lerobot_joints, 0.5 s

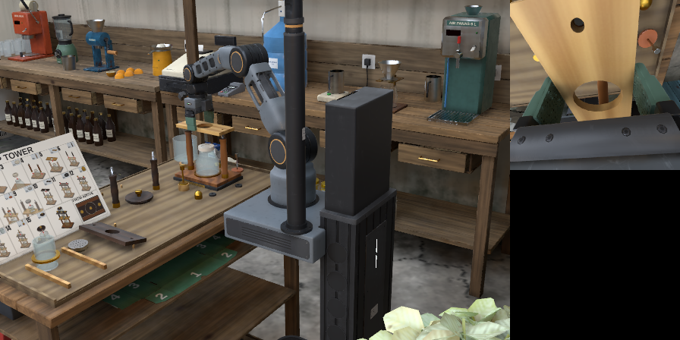R joints 17 35 76 0 71 164, 566 -155 225, -4 0 -100, -1 -100 0, 83. Torso joints 537. Base. Camera -904 1451 833, 57 -75 -34, -80 -60 -4
{"j1.pos": 17.0, "j2.pos": 34.8, "j3.pos": 76.0, "j4.pos": -0.4, "j5.pos": 71.3, "j6.pos": 164.0, "grip.pos": 89, "t1.pos": 537.4, "forward.pos": 0.0, "left.pos": 0.0, "turn_left.pos": 0.0}

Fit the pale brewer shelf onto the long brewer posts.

{"j1.pos": 17.0, "j2.pos": 35.3, "j3.pos": 76.6, "j4.pos": -0.4, "j5.pos": 70.1, "j6.pos": 164.0, "grip.pos": 79, "t1.pos": 537.4, "forward.pos": 0.0, "left.pos": 0.0, "turn_left.pos": 0.0}
